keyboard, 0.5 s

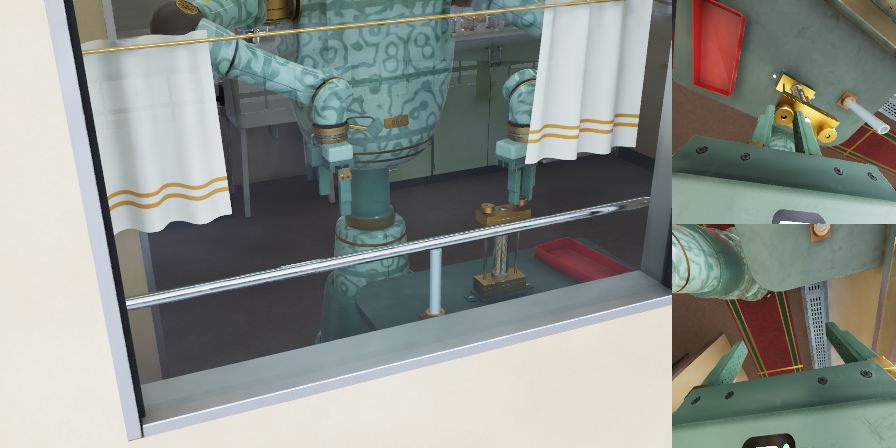R -25 538 1358, 1 100 0, 34 0 -94, 110. L 347 564 1401, 0 100 0, -82 0 -57, 27. Base. Camera 778, -2 40 92, 100 4 0

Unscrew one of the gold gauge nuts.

L> q39 x27
